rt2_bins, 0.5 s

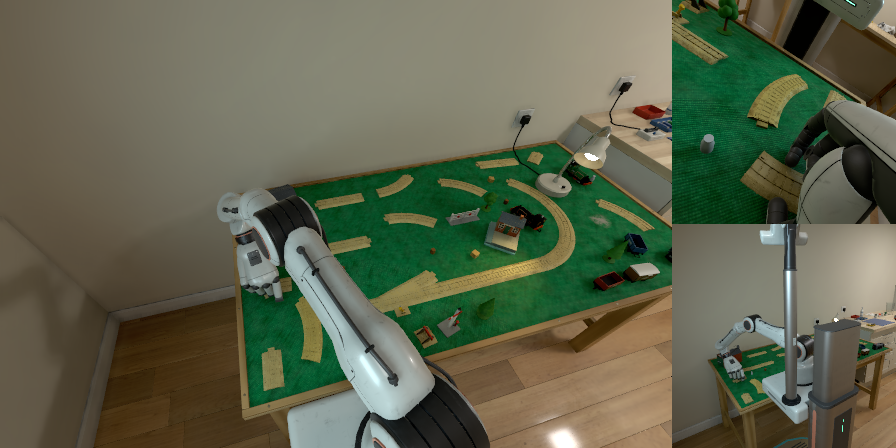R 586 170 743, 1 -14 -99, -100 -7 0, 27, tips 24 32 155, 24 98 157, 9 62 91, -14 58 81, -30 59 74. Base. Head -16 47. Camera 19 136 1617, 66 -19 -73, -27 -96 0

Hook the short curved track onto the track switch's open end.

0 128 124 145 128 127 120 231 128 128 128 128 128 128 128 129 127 128 129 128 128 129 128 128 128 128 128 128
